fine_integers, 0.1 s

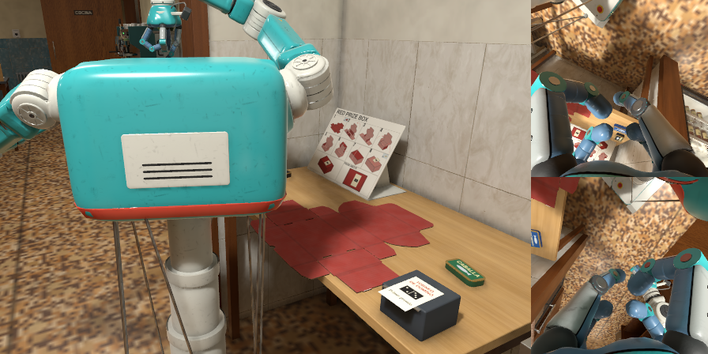R 287 56 533, 0 0 -100, 0 100 0, 6, tips 0 0 123, 20 0 91, 0 19 91, -20 0 91. L 366 247 211, 0 -37 -93, -1 93 -37, 6, tips 0 0 124, 19 0 91, 0 -20 91, -19 0 91. Base. Camera -877 -94 607, 94 -9 -34, -9 -100 -1
28680,5638,53266,-25,31373,56,559,0,6,12346,1960,0,9094,0,1906,9110,-1960,0,9094,36637,24712,21106,120,-30787,5956,627,0,16,12352,1895,0,9106,0,-1950,9077,-1945,0,9119,0,0,0

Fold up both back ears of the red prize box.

28596,5638,53281,-27,31364,55,590,0,-10,12353,1972,0,9087,0,1929,9141,-1972,0,9087,36576,24712,21126,117,-30803,5959,629,0,-47,12285,1889,0,9155,0,-1943,9138,-1888,0,9156,4591,0,0
